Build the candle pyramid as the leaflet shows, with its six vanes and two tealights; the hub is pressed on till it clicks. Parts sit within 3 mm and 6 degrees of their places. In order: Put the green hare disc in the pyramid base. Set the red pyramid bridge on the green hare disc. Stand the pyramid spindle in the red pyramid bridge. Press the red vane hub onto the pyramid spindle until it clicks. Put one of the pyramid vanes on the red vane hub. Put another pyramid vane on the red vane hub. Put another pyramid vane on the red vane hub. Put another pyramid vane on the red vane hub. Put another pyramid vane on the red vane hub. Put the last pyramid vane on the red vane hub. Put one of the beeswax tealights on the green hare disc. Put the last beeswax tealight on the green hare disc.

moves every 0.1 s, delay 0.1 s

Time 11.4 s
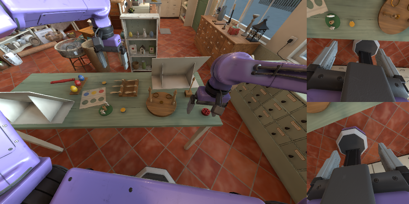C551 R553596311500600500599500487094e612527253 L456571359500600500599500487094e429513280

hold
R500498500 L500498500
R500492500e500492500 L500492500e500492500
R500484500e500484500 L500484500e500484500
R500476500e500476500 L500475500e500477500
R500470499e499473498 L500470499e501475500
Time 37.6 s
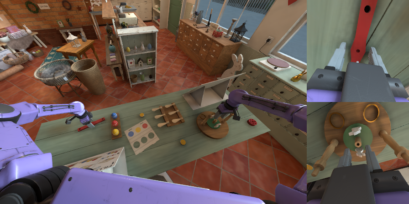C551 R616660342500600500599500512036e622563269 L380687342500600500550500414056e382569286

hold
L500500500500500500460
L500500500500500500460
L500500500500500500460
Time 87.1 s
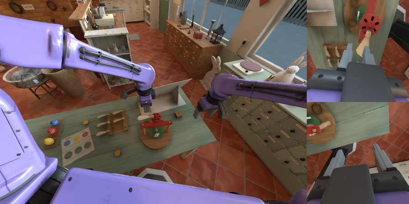C551 R566620321500600500598500519070e615535260 L490614330502600501516500401027e438512281

L446528527500495499500
L448532525501496499500
L450537524501496499500
L452541523501496499500
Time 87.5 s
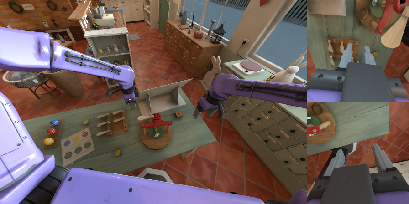C551 R566620321500600500598500519070e615535260 L470623339504600500522499402027e428517286

L456545522501496499500
L460549520501496499500e482530524
L465553518
L469557515501498500500
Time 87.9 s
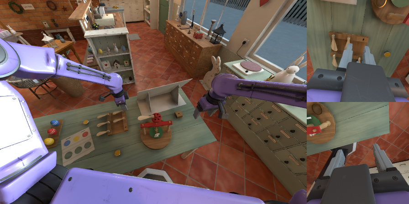C551 R566620321500600500598500519070e615535260 L454639347506600501527499404027e421526294

L476560512501498500500
L482561509
L490555506
L496545503
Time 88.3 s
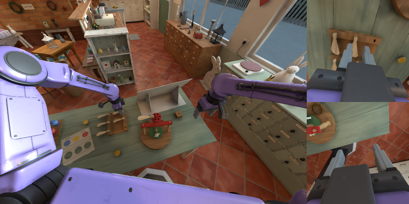C551 R566620321500600500598500519070e615535260 L444663352506600501529499404027e419543306

L500527501
L501512500
hold
hold
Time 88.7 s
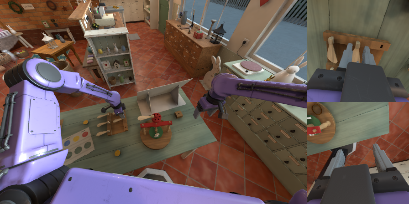C551 R566620321500600500598500519070e615535260 L443672352506600501529499404027e420548308

hold
L501510501
L501519501
L501523500
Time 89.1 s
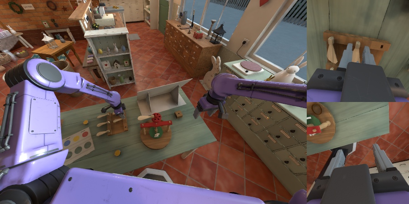C551 R566620321500600500598500519070e615535260 L443673352506600502529500404027e420548309

L500519500
L500511500501499499500
L500505499
hold
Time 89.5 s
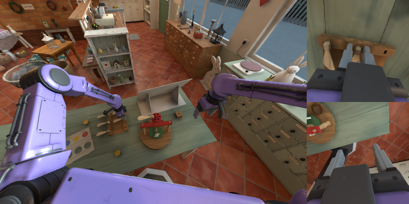C551 R566620321500600500598500519070e615535260 L443680352507600502529500404027e421554311

L500500499500500500473
hold
hold
hold
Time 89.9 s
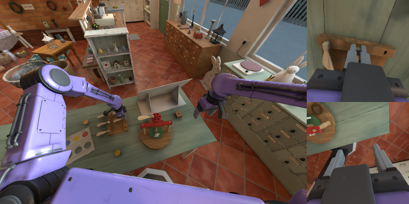C551 R566620321500600500598500519070e615535260 L443680352507600502530500405011e421554311

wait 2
L500489500
L501476500500501500500
L505459498500506500500
L512449495500513501500
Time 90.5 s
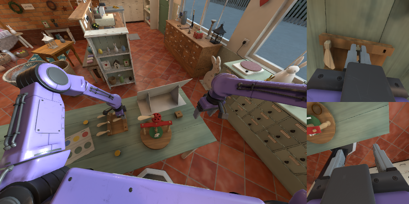C551 R566620321500600500598500519070e615535260 L444675352507600503529500404011e420548309

L521444490500524501500
L529444487499534502500
L534447484499540502500e493475481
L536451484499542502500
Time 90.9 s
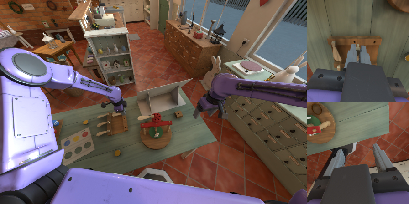C551 R566620321500600500598500519070e615535260 L450658350506600501505501400011e419538303

L536455484500542501500
L536458484500542501500
L536460484500542501500
L536462484500542501500
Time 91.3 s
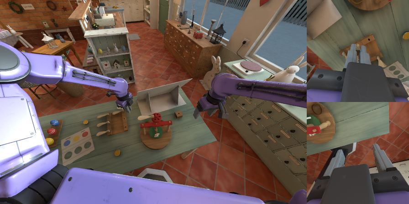C551 R566620321500600500598500519070e615535260 L463641344504600499454501411011e417531297

L536464484500542501500
L536466484500542501500
L535467485501542501500
L535467485501541500500
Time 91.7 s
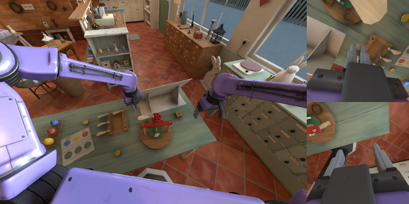C551 R566620321500600500598500519070e615535260 L476628338501600498415500447011e419528295

L535469485501541500500
L536471485501541500500e508501505
L535475486501540500500
L532480487501537500500
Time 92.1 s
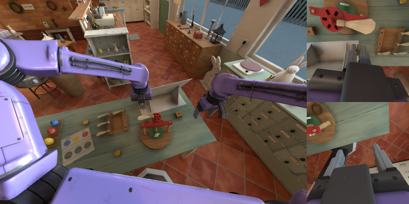C551 R566620321500600500598500519070e615535260 L488616333500600499400500496011e422527296

L525492490500529500500
L517503493500520499500
L509507496500510499500
hold
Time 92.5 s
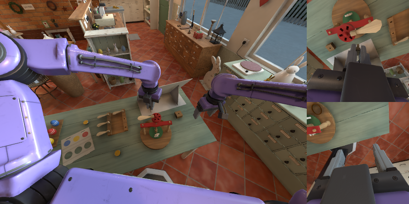C551 R566620321500600500598500519070e615535260 L499612329500600500407500537011e426529299

hold
L500500499500500500500
hold
L502500499
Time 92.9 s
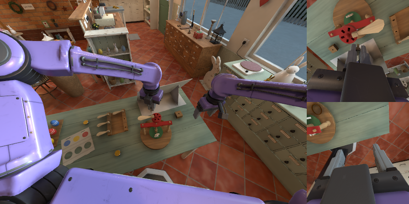C551 R566620321500600500598500519070e615535260 L499613328500600500408500538011e426529299

L509503499
L517506497
L520507497
L518507497
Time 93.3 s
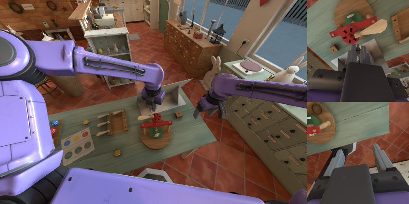C551 R566620321500600500598500519070e616535260 L502614328500600500408500538011e429530300

L512508498
L507509498
L502509500
L500509500
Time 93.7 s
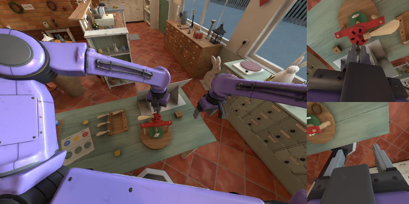C551 R566620321500600500598500519070e615535260 L507617327500600500408500538011e433530301

L500509500500501500500
L500508500
L500506500
L500506500
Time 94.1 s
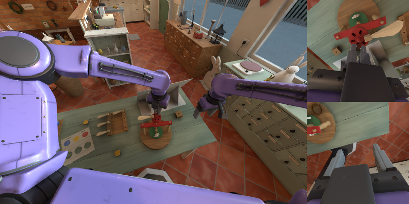C551 R566620321500600500598500519070e615535260 L507620327500600500408500539011e434532302

L500507500
L500508500
L500507500
L500506500
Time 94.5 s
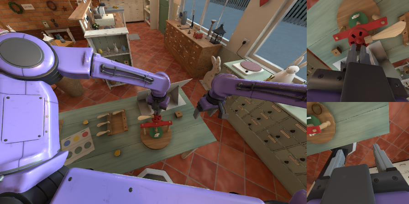C551 R566620321500600500598500519070e615535260 L507623327500600500408500539011e435532303

L499504500
hold
hold
hold
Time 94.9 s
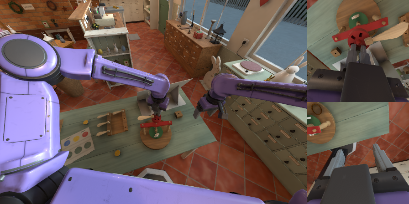C551 R566620321500600500598500519070e615535260 L507624327500600500408500539011e435533303

L500500500500500500510
L500500500500500500508
hold
hold
